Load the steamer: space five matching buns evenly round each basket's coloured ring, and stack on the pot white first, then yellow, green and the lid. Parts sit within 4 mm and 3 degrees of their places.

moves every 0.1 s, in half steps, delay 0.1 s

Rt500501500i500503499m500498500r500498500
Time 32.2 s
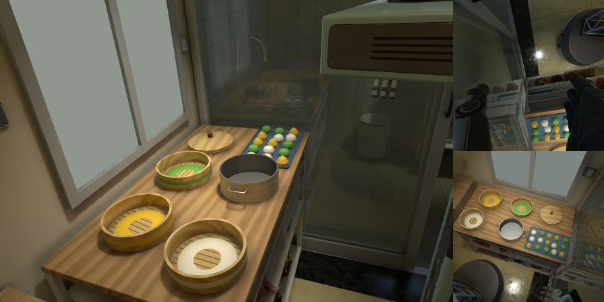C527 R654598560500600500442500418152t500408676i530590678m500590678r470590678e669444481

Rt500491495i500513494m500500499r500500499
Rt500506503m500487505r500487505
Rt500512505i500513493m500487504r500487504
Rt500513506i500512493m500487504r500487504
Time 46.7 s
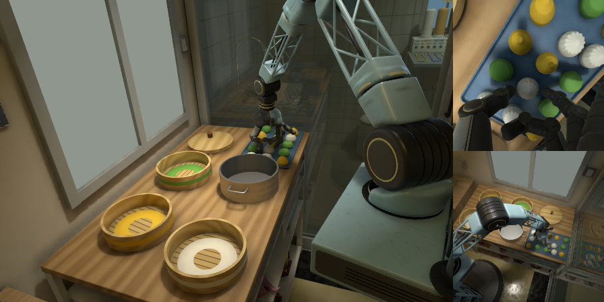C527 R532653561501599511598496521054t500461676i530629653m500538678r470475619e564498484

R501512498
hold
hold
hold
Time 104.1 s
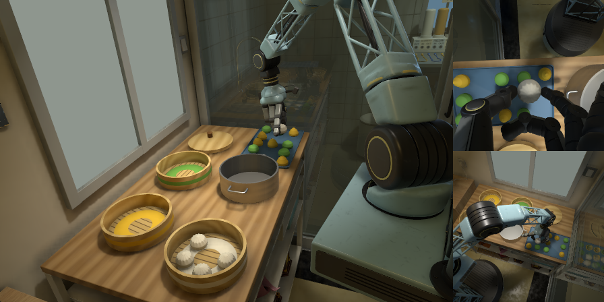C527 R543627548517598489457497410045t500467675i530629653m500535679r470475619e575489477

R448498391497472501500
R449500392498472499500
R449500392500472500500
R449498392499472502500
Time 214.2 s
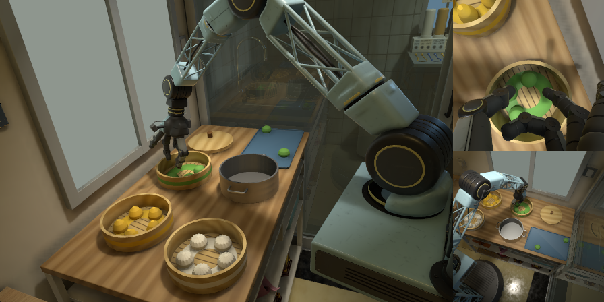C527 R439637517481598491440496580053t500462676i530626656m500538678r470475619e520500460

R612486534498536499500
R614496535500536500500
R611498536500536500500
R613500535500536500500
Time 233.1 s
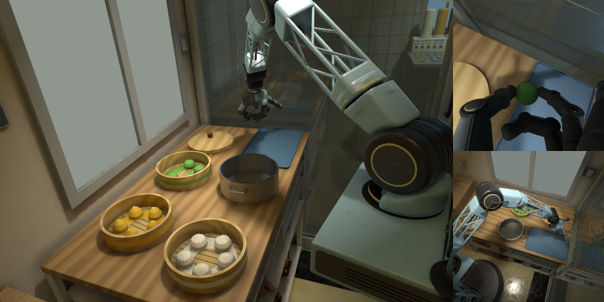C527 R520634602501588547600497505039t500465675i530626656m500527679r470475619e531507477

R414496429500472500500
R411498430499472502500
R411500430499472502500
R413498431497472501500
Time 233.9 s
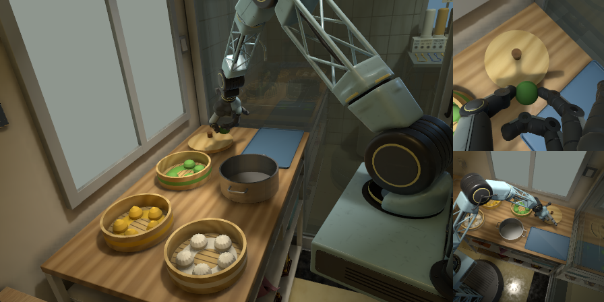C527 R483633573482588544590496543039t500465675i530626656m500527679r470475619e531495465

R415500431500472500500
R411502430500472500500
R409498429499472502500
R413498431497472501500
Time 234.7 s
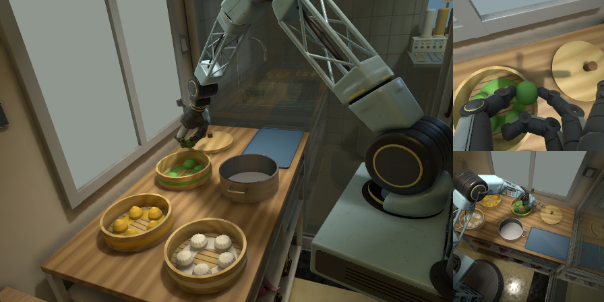C527 R447633544467588533565496576039t500465675i530626656m500527679r470475619e528493459

R422516439499474502500
R442526454499480502500
R468528475499486502500
R487522490
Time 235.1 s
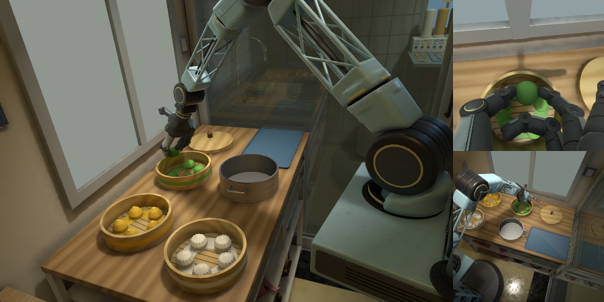C527 R433637533461588527552497585039t500465675i530626656m500527679r470475619e524496459

R499512497
hold
hold
hold
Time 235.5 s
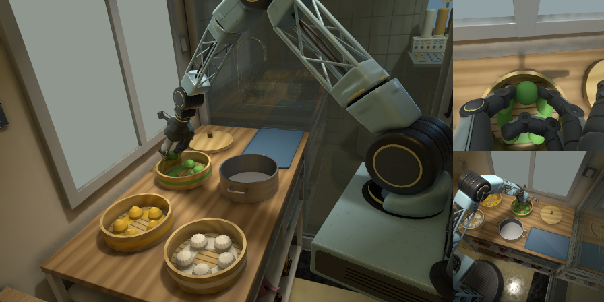C527 R432639532460588526551497586039t500465675i530626656m500527679r470475619e524497462

hold
R498518499t500501501m500496499
R496538498m500495499
R495556498t500502502m500494499
R496558498t500504501m500493498
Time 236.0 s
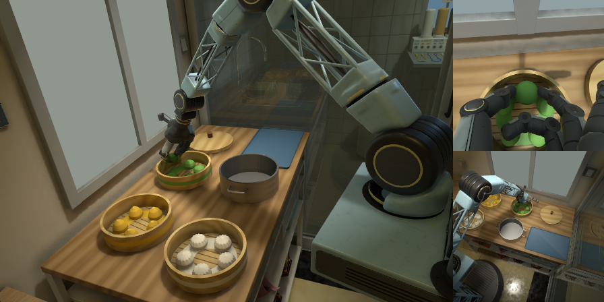C527 R432643532460588526551497586040t500463676i530626656m500527679r470475619e523499463

R499548497t500506500
R500534500t500508498
R500518500
R500510500
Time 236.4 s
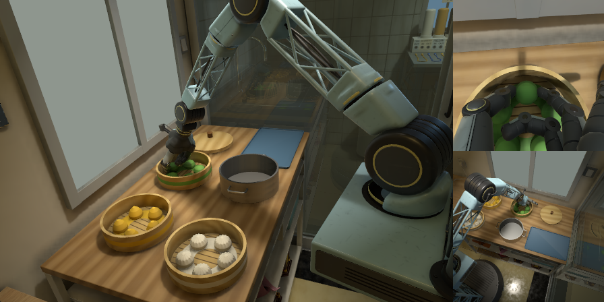C527 R432652531460588526551498586039t500464677i530626656m500527679r470475619e520505466

R500504500
hold
hold
Rt500492500m500504500
hold
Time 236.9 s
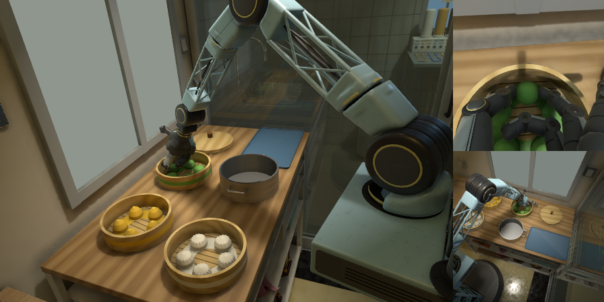C527 R432654531460588526551497586039t500465677i530626656m500528679r470475619e519506467

hold
Rm500504500
Rt500500499
Rt500502499m500503499
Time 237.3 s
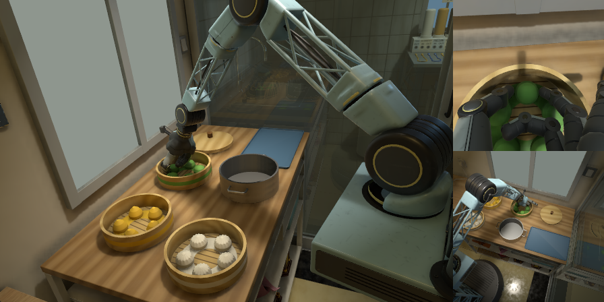C527 R432654531460588526551497586050t500458677i530626656m500532679r470475619e519506467

Rt500503499m500503499
Rm500504500
Rm500504500
hold
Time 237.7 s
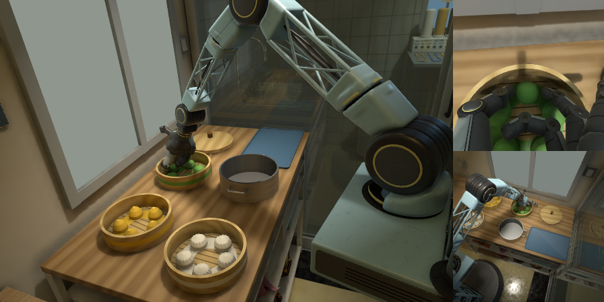C527 R432654531460588526551497586052t500460676i530626656m500536678r470475619e519506467

hold
R500478500
R500454500501500498500
R505420498499502497500
R512404492496504494500
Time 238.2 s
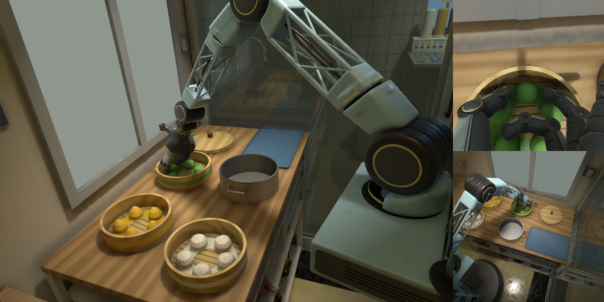C527 R432650532460588526551497586054t500461676i530626656m500538678r470475619e520503465

R535404485493510490500e529436445
R558416473490514487500e530436439
R580438463489514486500
R591454457489514486500
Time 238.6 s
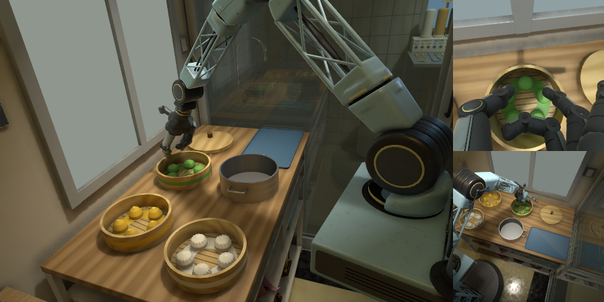C527 R438632529467591525556497583054t500461676i530626656m500538678r470475619e525491454

R599474454487516485500
R601484455487516485500
R601492455487516485500
R602496453487516485500
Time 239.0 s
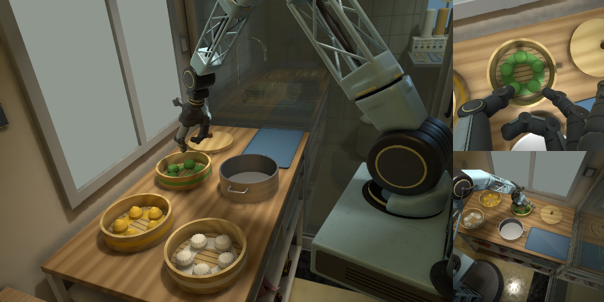C527 R458625520477595521564499577054t500461676i530626656m500538678r470475619e533481444

R602500453485516485500
R602502453484516486500
R604502454484516486500
R605500455486516487500
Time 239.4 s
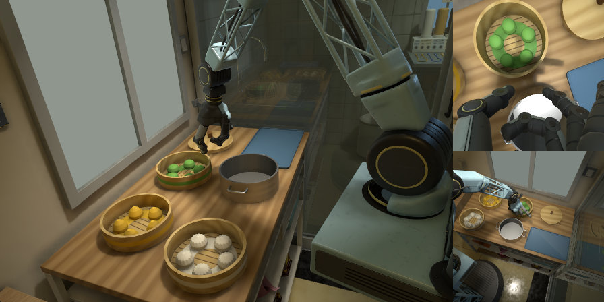C527 R478624510488598514572499569054t500461676i530626656m500538678r470475619e539475438

R604500454484516486500
R601502455483516488500
R585502461487514490500
R564502469490510493500e526490496
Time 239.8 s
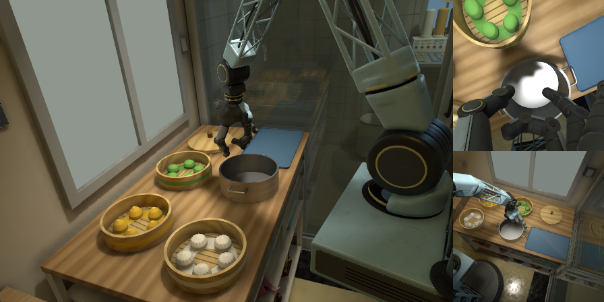C527 R499624501496600505579500561054t500461676i530626656m500538678r470475619e547470433

R535506485494506495500
R515510496
R502508501
R498504499
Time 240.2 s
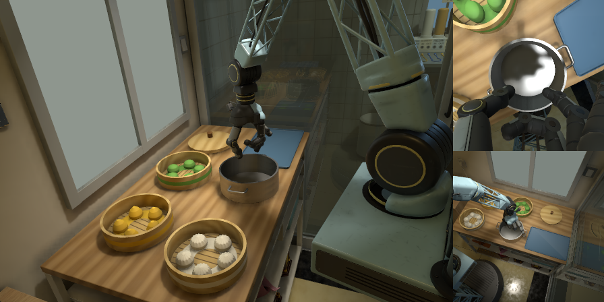C527 R508625497499600500582500557054t500461676i530626656m500538678r470475619e550469433

hold
hold
hold
R493500477500496500500t500490500i500438524m500509500r500546552
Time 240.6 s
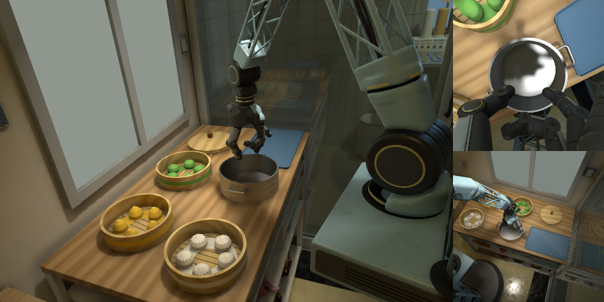C527 R508626497500600500582500557054t500461676i530626656m500538678r470475619e549469434

R482500452500492500500t500486500i500433522m500513500r500566559
R470498421500486500500t500484500i500446515m500514500r500563544
R461498401500484500500t500486500m500513500r500543513
R457498391500482500500t500487500i500496500m500512500r500529503
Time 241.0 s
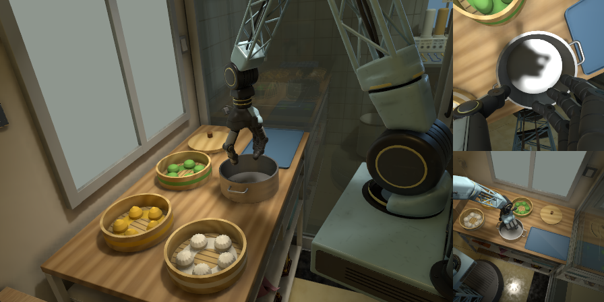C527 R504626488500600500579500561076t500450676i530565678m500549679r470529675e550468429

R456500386500482500500t500487500i500503499m500512499r500526501
R456500388500480500500t500487500i500507499m500512500r500522501
R456500386498480499500t500486500i500510500m500512500r500517500
R456500388497480501500t500489500i500511500m500511500r500513500
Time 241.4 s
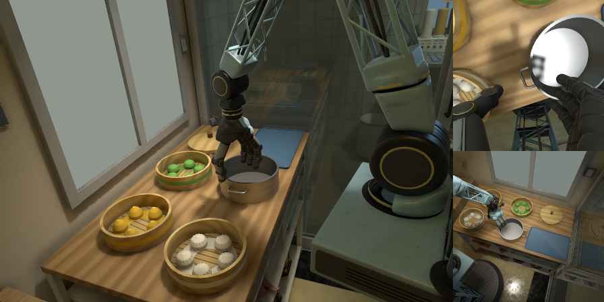C527 R495626463500600501569499572109t500433676i530566678m500566678r470565679e550465417

R456500388497482501500t500492500i500511500m500511500r500512500
R457500389497482501500t500490500i500511499m500510499r500511499
R456500388498482499500t500491500
R457504389500482500500t500492500i500504500
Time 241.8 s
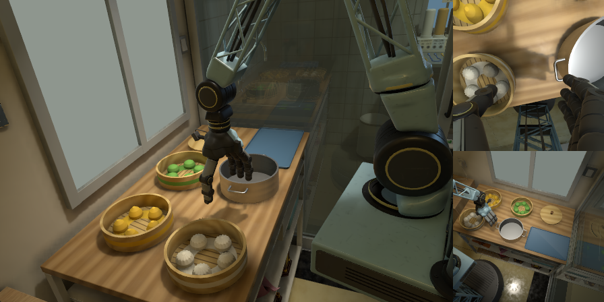C527 R487626443500600500560500580131t500423676i530578678m500578678r470578678e549464411

R456508388499482502500m500502500r500501500
R457516389497482501500t500499499
R459526396497482501500e462514483
R470540421498484499500e453518492
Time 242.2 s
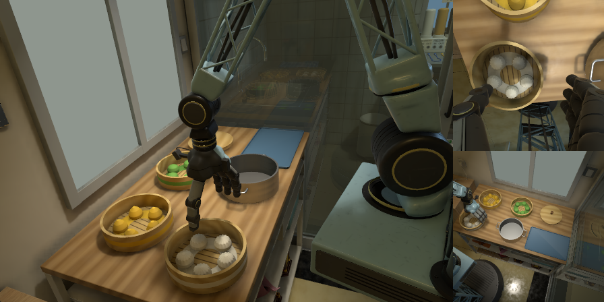C527 R478627421500600501550500587142t500416676i530582678m500582678r470582678e545465405

R481544450500488500500t500499500
R492534479499492502500
R498518495
R499506502
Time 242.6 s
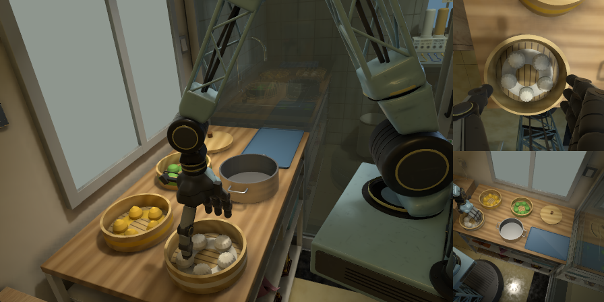C527 R474635409500600501542499591142t500416675i530582678m500582678r470581678e536468403

hold
R500500500
hold
hold
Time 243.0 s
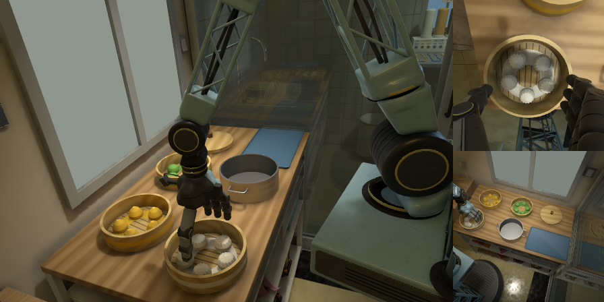C527 R474636409500600500541500591143t500416676i530582678m500582678r470581678e535469403

R500512500
R501526498
R501538498
R500542500
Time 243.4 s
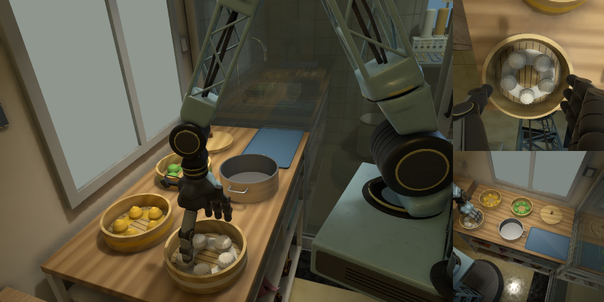C527 R474638409500600500541500591143t500416676i530582678m500582678r470581678e533470404

R500540500
R500538500
R501528498
R499516497
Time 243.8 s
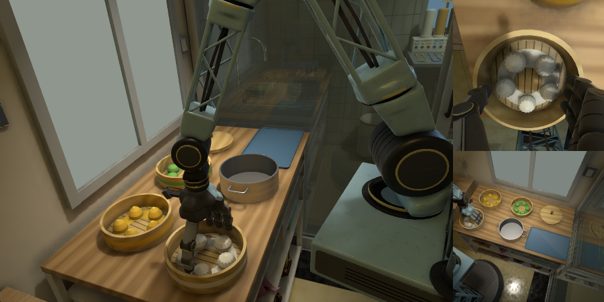C527 R474646409500600500541500591143t500416676i530582678m500582678r470581678e525474404

R499506497
hold
hold
hold
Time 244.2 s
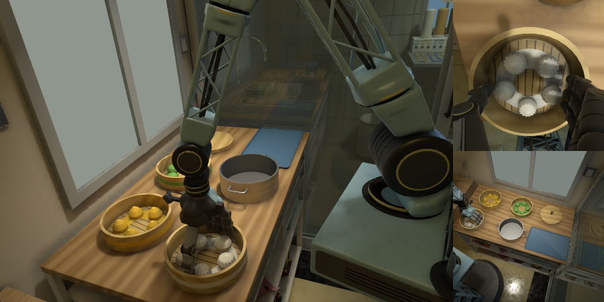C527 R474649408500600500541500591143t500416676i530582678m500582678r470581678e523475404

Rt500501503i500506499m500503500r500504499
Rr500505499
Rt500500502i500506498r500505499
Rt500496500i500506498r500504499
Rt500494499i500505499r500504500
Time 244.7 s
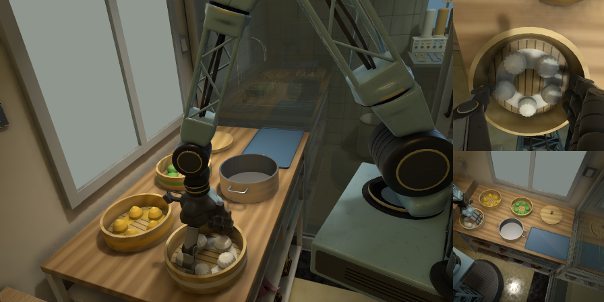C527 R474649408500600500541500591146t500416678i530588677m500585678r470586677e523475404

Rt500493498r500504499
Rt500493497i500504499r500504499
Rt500491496i500507498r500505499
Rt500489495i500509496
Rt500488494i500512494r500507497
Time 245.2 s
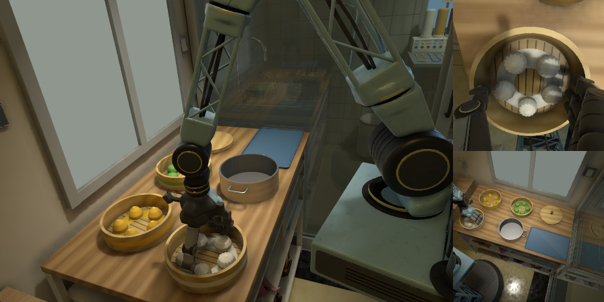C527 R474649408500600500541500591150t500412677i530590678m500585678r470589677e523475404

Rt500486493i500513494r500511495
Rt500485493r500513494
hold
R500488500
R502464501
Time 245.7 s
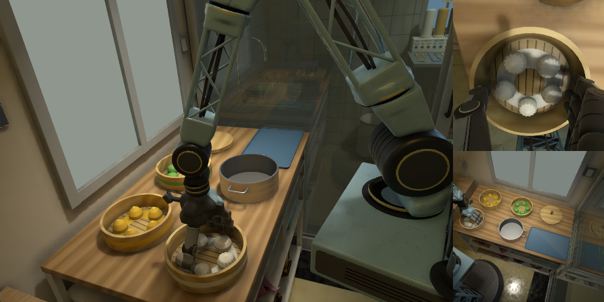C527 R474649408500600500541500591150t500412677i530590677m500585678r470589677e523475404

R504434511500504500500
R511408529500510500500
R520404553500516500500
R529416577500518500500
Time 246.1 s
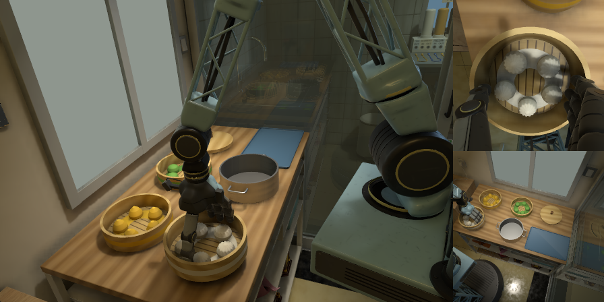C527 R475637410500600500544500590150t500412678i530590677m500585678r470589677e534469403

R536440595498518499500
R541458606498518499500
R543472611501518498500
R544480612503518499500
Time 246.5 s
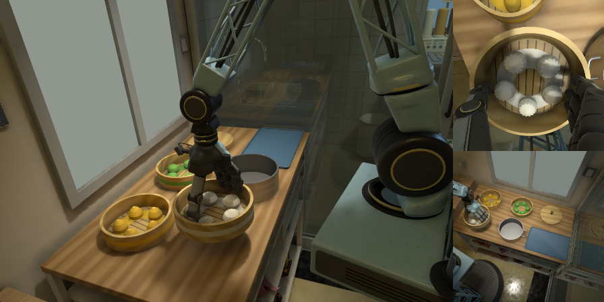C527 R481624428499600499555501583150t500412678i530590677m500585678r470589677e549464407

R542490613503518499500
R544494614500518500500
R544496614501516498500
R544498612503516499500
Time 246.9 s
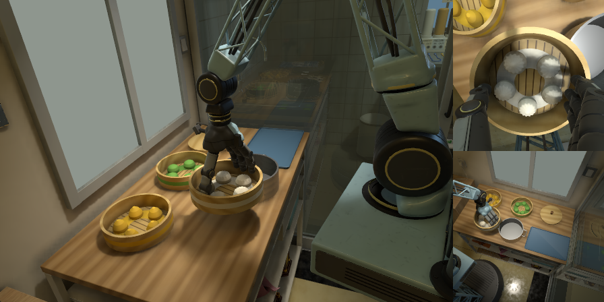C527 R490622451499600499565501576149t500412678i530590677m500585678r470589677e553463412

R544500612503518499500e500508544
R544498614502518501500
R544498614500518500500
R544500612501518498500
